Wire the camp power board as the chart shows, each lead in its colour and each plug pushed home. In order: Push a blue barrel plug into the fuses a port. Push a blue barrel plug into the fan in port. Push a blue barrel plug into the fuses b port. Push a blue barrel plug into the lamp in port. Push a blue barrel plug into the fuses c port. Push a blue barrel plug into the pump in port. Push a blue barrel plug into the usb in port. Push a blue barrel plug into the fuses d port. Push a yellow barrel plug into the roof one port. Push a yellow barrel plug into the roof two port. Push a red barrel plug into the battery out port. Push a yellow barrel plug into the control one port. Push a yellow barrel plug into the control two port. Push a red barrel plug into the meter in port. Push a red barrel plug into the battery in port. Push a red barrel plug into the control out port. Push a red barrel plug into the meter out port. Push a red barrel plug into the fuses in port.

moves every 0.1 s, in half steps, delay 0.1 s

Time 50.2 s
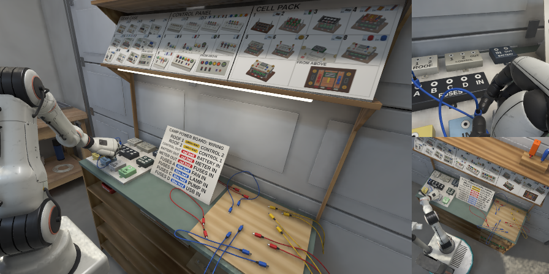C524 R365642497478583551592499540000t525552654i526580657m510564588r486561579l468560571e378526374

R496524511500500500500t501509496i501491495
R500518502t501511495i501490494
R501514498500500500500t502510496i502491496
R501512498t500508497m500500499
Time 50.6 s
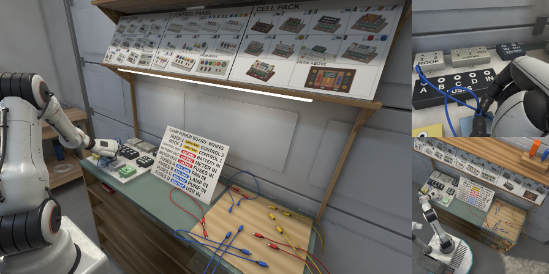C524 R363648502479583551592499540000t525552654i526580656m509564589r486562579l469560572e376529379

R500512500t501509496i502490495
Rt501511495i502489494
R501508498t501513495i502487494m500500501
Rt501514494i502486493
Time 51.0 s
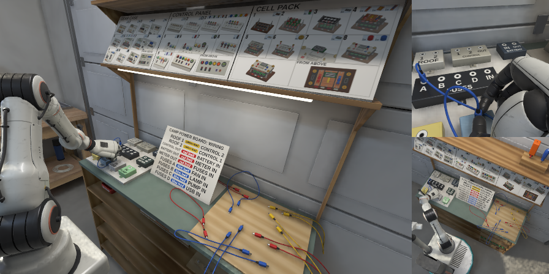C524 R363649502479583551592499540000t525552653i527580656m510564588r486562579l469560572e375530380

Rt502516493i502484491
hold
Rt502516493
R501508498
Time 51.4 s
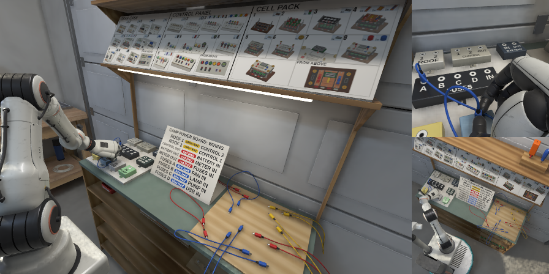C524 R363649502479583551592499540000t525552653i527579656m509564589r486562579l469560572e375530380

R501514498
R501524498
R501526498
R501526498
hold
